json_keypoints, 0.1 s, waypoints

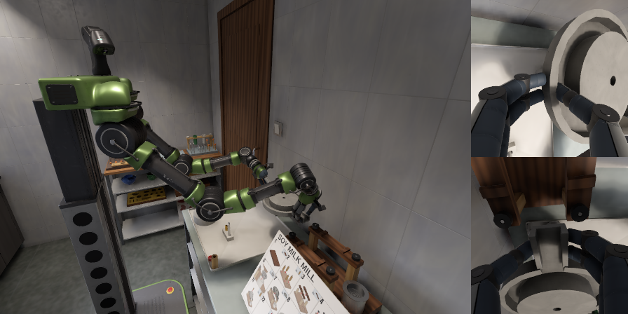R 716 -400 239, -1 20 -98, -100 -6 0, 33, tips 0 -25 144, 12 26 146, -12 26 146. L 702 -176 240, 33 -48 -81, -12 -87 47, 5, tips 0 10 144, 12 -12 146, -12 -12 146. Base. Camera 158 -1008 805, 36 86 -36, 92 -39 -1
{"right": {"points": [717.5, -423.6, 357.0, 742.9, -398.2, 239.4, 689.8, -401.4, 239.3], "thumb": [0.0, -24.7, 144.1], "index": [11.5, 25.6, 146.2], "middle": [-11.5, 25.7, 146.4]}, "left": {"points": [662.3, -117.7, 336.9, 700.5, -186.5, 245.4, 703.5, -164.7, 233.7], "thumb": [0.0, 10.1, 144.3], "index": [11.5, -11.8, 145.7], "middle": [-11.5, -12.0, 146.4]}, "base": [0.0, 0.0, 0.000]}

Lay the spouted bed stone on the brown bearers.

{"right": {"points": [717.7, -412.2, 365.1, 736.1, -388.1, 247.3, 697.0, -390.0, 247.4], "thumb": [0.0, 9.4, 128.0], "index": [11.5, -2.8, 135.0], "middle": [-11.5, -4.3, 134.4]}, "left": {"points": [661.0, -104.4, 342.0, 699.1, -172.7, 250.4, 701.6, -155.4, 240.7], "thumb": [0.0, -21.1, 123.1], "index": [11.5, 15.1, 132.6], "middle": [-11.5, 17.8, 129.4]}, "base": [0.1, -21.3, 0.002]}
